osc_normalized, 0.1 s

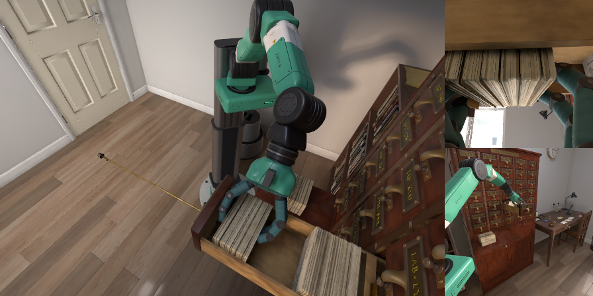R 754 -232 1206, 45 -46 -77, 71 70 0, 69, tips 19 -57 146, 18 28 147, -18 27 147, -18 -58 147. Camera 913 -352 1637, -66 21 -73, 27 96 3

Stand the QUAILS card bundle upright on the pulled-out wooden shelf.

[0.001, 0.003, 0.015, 0.000, 0.000, 0.000, 0.14, 0.000, 0.000, 0.000, 0.000, 0.000, 0.000, 0.000, -0.006, -0.003, 0.000, 0.000, 0.000]
